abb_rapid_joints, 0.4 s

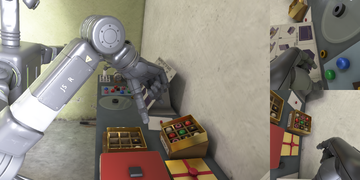R joints 76 68 -25 97 85 -90 -44, 499 -420 328, 44 -29 -85, 56 83 0, 72, tips 15 -12 123, 16 105 124, 6 44 75, -10 40 66, -21 39 60. L joints 81 67 -81 62 128 -57 -104, 582 479 65, 46 9 -88, -26 97 -3, 19, tips 15 -23 124, 15 -71 126, 6 -44 74, -10 -40 66, -22 -39 59. Torso joints 232. Base. Camera 362 -855 542, 18 92 -35, 98 -16 8
T_ROB_R: MoveAbsJ [76.1,67.8,-25.1,97.2,85.3,-89.8,-43.9], vmax, fine, tool0;
T_ROB_R: g_MoveTo 72.0;
T_ROB_R: Set_thumb [15.1,-12.3,123.0];
T_ROB_R: Set_index [15.6,105.5,123.8];
T_ROB_R: Set_middle [5.9,43.9,74.8];
T_ROB_R: Set_ring [-10.0,39.9,66.3];
T_ROB_R: Set_little [-21.0,39.3,60.1];
T_ROB_L: MoveAbsJ [81.3,67.2,-80.9,62.2,128.4,-56.9,-104.4], vmax, fine, tool0;
T_ROB_L: g_MoveTo 18.9;
T_ROB_L: Set_thumb [15.0,-23.4,124.2];
T_ROB_L: Set_index [15.2,-71.1,125.8];
T_ROB_L: Set_middle [6.4,-43.5,74.2];
T_ROB_L: Set_ring [-9.7,-40.1,66.0];
T_ROB_L: Set_little [-21.6,-39.2,59.0];
Set_torso [232.4];
Set_base [0.0,0.0,0.0];

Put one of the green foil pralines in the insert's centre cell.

T_ROB_R: g_MoveTo 71.9;
T_ROB_R: Set_thumb [14.9,-12.0,123.1];
T_ROB_R: Set_index [15.8,105.6,124.2];
T_ROB_R: Set_middle [5.8,43.2,75.0];
T_ROB_R: Set_ring [-10.0,39.9,66.1];
T_ROB_R: Set_little [-21.6,39.4,60.6];
T_ROB_L: MoveAbsJ [79.5,66.6,-80.5,61.1,129.1,-56.1,-106.0], vmax, fine, tool0;
T_ROB_L: g_MoveTo 19.1;
T_ROB_L: Set_thumb [15.2,-23.2,124.2];
T_ROB_L: Set_index [15.1,-70.9,125.8];
T_ROB_L: Set_middle [6.0,-43.8,73.6];
T_ROB_L: Set_ring [-9.7,-40.0,65.8];
T_ROB_L: Set_little [-21.3,-39.1,58.6];
Set_base [0.0,-0.1,0.0];
